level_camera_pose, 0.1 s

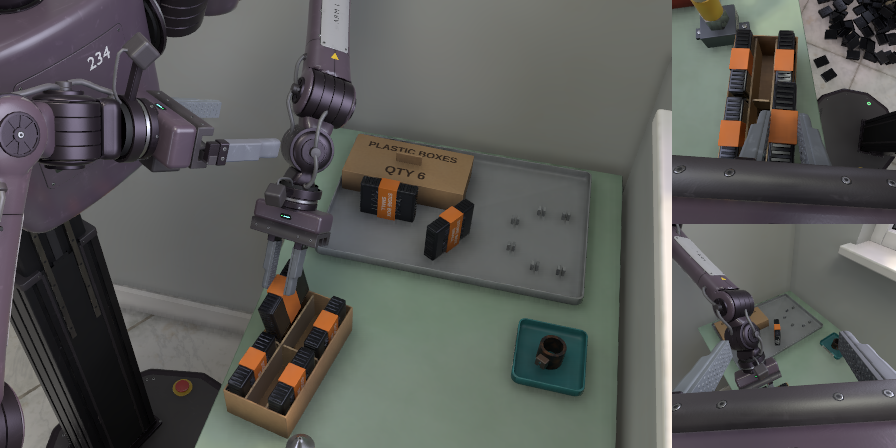R -114 574 715, 73 42 54, 64 -13 -76, 110. L -86 914 767, -21 80 -57, -89 9 45, 27. Base. Camera 1052, 0 72 70, 100 0 0
R472643429573542554564487424110 L478729442479580443411509545027 B500500500

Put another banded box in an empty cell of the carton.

L479729441477579444410505544023
